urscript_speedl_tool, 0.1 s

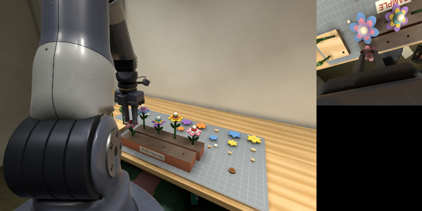R -112 293 548, 0 100 0, 86 0 -51, 30. Base. Camera 421, -1 39 92, 100 1 0

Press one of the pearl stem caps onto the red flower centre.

speedl(in_tool([0.008, -0.002, -0.102, 0.03, 0.02, 0.00]), a=5)
rq_move(170)
set_base([0.000, 0.000, 0.00])
